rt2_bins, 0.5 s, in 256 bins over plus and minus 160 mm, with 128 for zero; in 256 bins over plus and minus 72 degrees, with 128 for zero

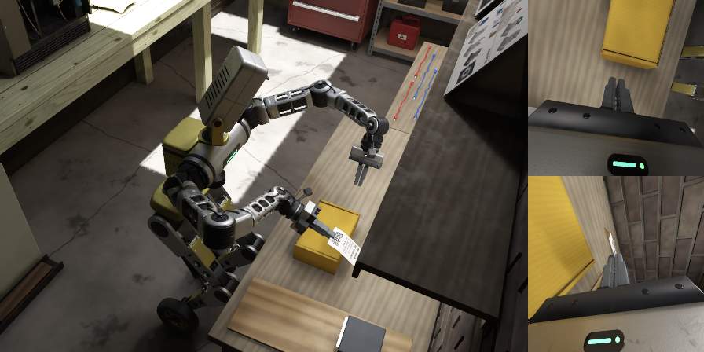R 528 -110 153, 94 1 -34, 34 1 94, 0. L 530 158 156, 0 -42 -91, -100 -1 0, 4. Base. Camera 713 -1108 1347, -28 66 -70, 90 44 5

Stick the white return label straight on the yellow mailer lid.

0 72 180 113 128 115 127 255 128 128 128 128 128 128 239 128 128 128
